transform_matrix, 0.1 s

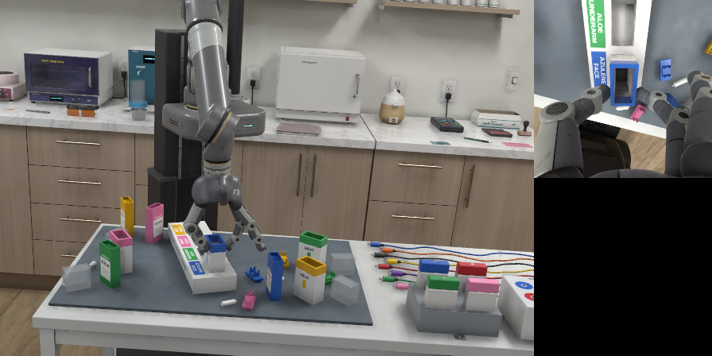R 622 -246 118, -2 5 -100, 25 97 4, 35, tips 0 -30 176, 30 99 175, 0 28 178, -30 99 175. Base. Camera 1775 -869 697, -80 52 -30, 53 85 6
matrix: -0.968 0.248 -0.025 0.622 0.247 0.968 0.052 -0.246 0.037 0.044 -0.998 0.118; gripper: 0.035; thumb: 0.000 -0.030 0.176; index: 0.030 0.099 0.175; middle: 0.000 0.028 0.178; ring: -0.030 0.099 0.175
base: 0.000 0.000 0.000

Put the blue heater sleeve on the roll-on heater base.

matrix: -0.968 0.248 -0.025 0.623 0.247 0.968 0.051 -0.246 0.037 0.044 -0.998 0.140; gripper: 0.046; thumb: 0.000 -0.038 0.176; index: 0.030 0.106 0.171; middle: 0.000 0.036 0.178; ring: -0.030 0.106 0.171
